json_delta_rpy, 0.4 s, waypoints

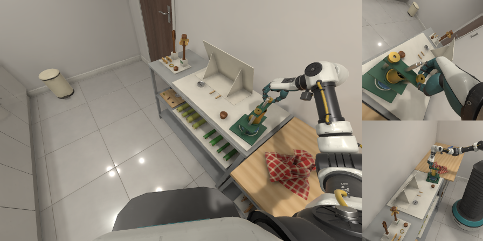R 518 -491 228, 13 -10 -99, 75 66 3, 21, tips 14 30 124, 24 65 125, 5 65 125, -10 43 56, -22 42 51. Base. Camera 70 -14 705, 60 -6 -79, -10 -99 0

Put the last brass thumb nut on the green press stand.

{"arm": {"position": {"x": -0.9, "y": 0.3, "z": -5.1}, "rotation": {"roll": -0.1, "pitch": 0.0, "yaw": -15.7}, "grip": 0.06, "thumb": {"thumb_x": 2.5, "thumb_y": 30.2, "thumb_z": -12.9}, "index": {"index_x": -2.7, "index_y": -17.8, "index_z": -6.1}, "middle": {"middle_x": 0.0, "middle_y": -15.6, "middle_z": -6.4}, "ring": {"ring_x": -0.3, "ring_y": -0.6, "ring_z": 0.3}, "little": {"little_x": 0.5, "little_y": -0.4, "little_z": 0.3}}, "base": {"forward": -0.1, "left": 0.0, "turn_left": 0.0}}
